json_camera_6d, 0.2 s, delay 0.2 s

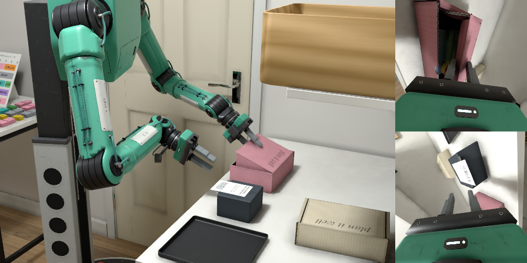R 41 102 1527, 83 52 -21, -25 67 70, 34. L 214 56 1742, 68 72 -14, 55 -63 -55, 25. Base. Camera 749, 1 -94 -34
{"right": {"position": [0.041, 0.102, 1.527], "rotation": [-0.504, 0.532, -0.681, -0.246, 0.667, 0.703], "gripper": 0.034}, "left": {"position": [0.214, 0.056, 1.742], "rotation": [0.479, -0.297, 0.826, 0.553, -0.629, -0.547], "gripper": 0.025}, "base": [0.000, 0.000, 0.000]}

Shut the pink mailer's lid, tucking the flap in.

{"right": {"position": [0.020, 0.115, 1.522], "rotation": [-0.447, 0.321, -0.835, -0.422, 0.748, 0.513], "gripper": 0.034}, "left": {"position": [0.213, 0.058, 1.742], "rotation": [0.480, -0.296, 0.826, 0.557, -0.625, -0.548], "gripper": 0.024}, "base": [0.000, 0.000, 0.000]}
